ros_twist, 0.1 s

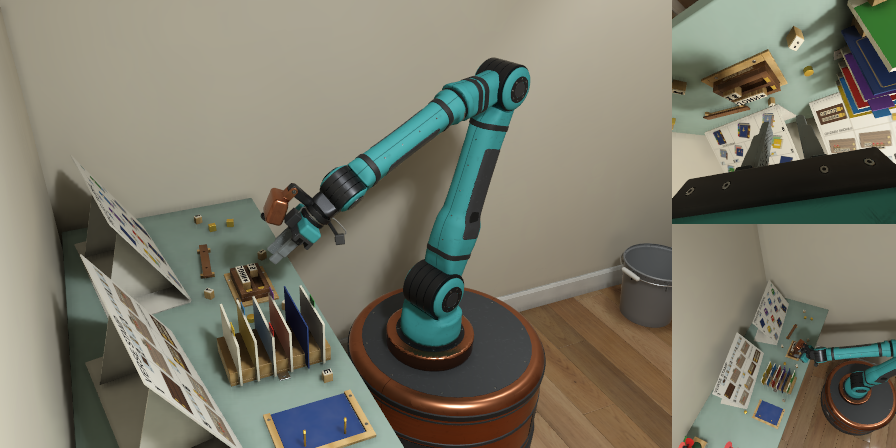R 546 30 137, 70 -20 -68, 26 97 -1, 34. Camera 983 1247 960, -38 -78 -50, -90 44 -1

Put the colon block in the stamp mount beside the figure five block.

twist: {linear: {x: -0.005, y: 0.050, z: -0.027}, angular: {x: 0.01, y: 0.03, z: 0.75}}
gripper: {position: 0.034}
